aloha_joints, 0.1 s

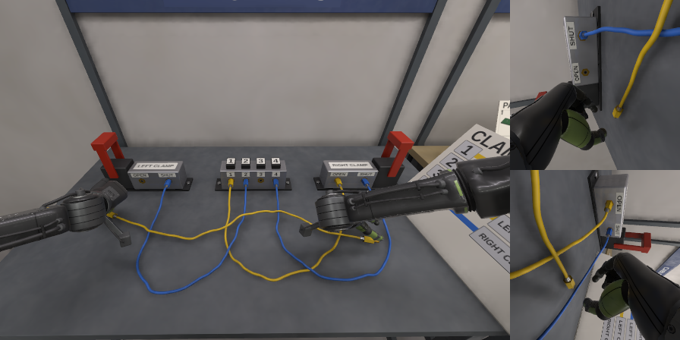R joints 104 33 -130 108 50 -100 78, 477 -319 57, -19 -74 -65, 97 -25 1, 20, tips 15 23 124, 15 71 125, 7 44 74, -10 40 66, -21 39 60. L joints 91 66 -112 104 18 -58 34, 560 437 58, 27 72 -64, -94 35 0, 20, tips 15 -22 124, 15 -71 125, 7 -43 74, -10 -40 66, -21 -39 60. Torso joints 369. Base. Head 0 37. Camera 110 1 532, 79 0 -61, 0 -100 0
[1.587, 1.148, -1.962, 1.822, 0.322, -1.010, 0.589, 0.20, 0.015, -0.022, 0.124, 0.015, -0.071, 0.125, 0.007, -0.043, 0.074, -0.010, -0.040, 0.066, -0.021, -0.039, 0.060, 1.811, 0.581, -2.274, 1.891, 0.870, -1.741, 1.354, 0.21, 0.015, 0.023, 0.124, 0.015, 0.071, 0.125, 0.007, 0.044, 0.074, -0.010, 0.040, 0.066, -0.021, 0.039, 0.060, 0.369, 0.000, 0.000, 0.000, -0.001, 0.651]

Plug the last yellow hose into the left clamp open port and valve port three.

[1.580, 1.141, -1.966, 1.808, 0.326, -0.989, 0.576, 0.21, 0.014, -0.023, 0.124, 0.015, -0.070, 0.125, 0.007, -0.043, 0.073, -0.010, -0.040, 0.066, -0.021, -0.039, 0.059, 1.801, 0.573, -2.275, 1.886, 0.865, -1.729, 1.343, 0.21, 0.015, 0.023, 0.124, 0.015, 0.071, 0.125, 0.006, 0.044, 0.075, -0.010, 0.040, 0.066, -0.021, 0.039, 0.059, 0.369, 0.000, 0.000, 0.000, -0.002, 0.651]
